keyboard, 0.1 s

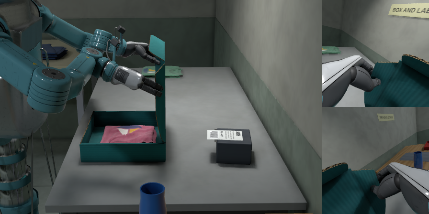R -13 425 1294, 78 50 38, 44 -1 -90, 0, tips 15 44 121, 21 55 124, 5 60 125. L -12 426 1618, 78 50 -38, -44 0 -90, 0, tips 14 -43 122, 20 -53 125, 5 -57 125. Base. Camera 681, 0 35 94, 100 1 0

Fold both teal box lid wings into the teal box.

R> a1 w2 e1 L> a1 s1 q1
